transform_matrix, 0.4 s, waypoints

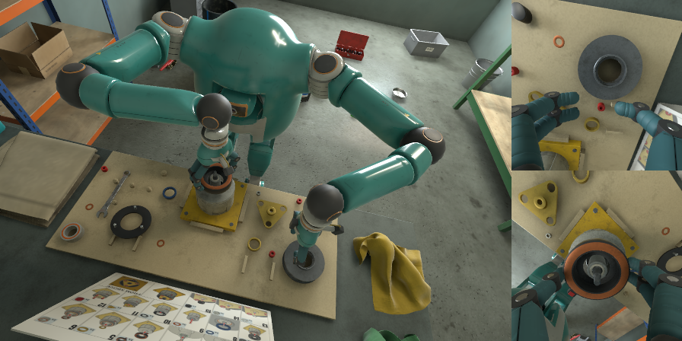R 389 8 163, -1 0 -100, 73 -69 -1, 85, tips 0 -53 146, 12 50 146, -12 50 147. L 488 268 93, 0 0 -100, 99 11 0, 45, tips 0 32 130, 12 -30 130, -12 -30 130. Base. Camera 774 139 766, -59 -4 -81, -23 97 12
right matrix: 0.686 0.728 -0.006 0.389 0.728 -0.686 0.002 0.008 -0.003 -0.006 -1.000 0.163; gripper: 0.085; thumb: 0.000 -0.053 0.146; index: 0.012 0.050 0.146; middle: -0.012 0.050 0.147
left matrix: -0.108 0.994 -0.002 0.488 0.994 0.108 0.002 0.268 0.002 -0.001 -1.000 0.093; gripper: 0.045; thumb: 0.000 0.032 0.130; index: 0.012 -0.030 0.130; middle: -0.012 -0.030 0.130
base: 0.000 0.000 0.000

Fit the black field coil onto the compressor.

right matrix: 0.693 0.721 0.001 0.389 0.721 -0.693 0.005 0.008 0.004 -0.003 -1.000 0.162; gripper: 0.070; thumb: 0.000 -0.035 0.145; index: 0.012 0.034 0.146; middle: -0.012 0.036 0.146
left matrix: -0.107 0.994 -0.001 0.488 0.994 0.108 0.002 0.268 0.002 -0.001 -1.000 0.094; index: 0.012 -0.030 0.131; middle: -0.012 -0.030 0.131
base: -0.001 0.000 0.000
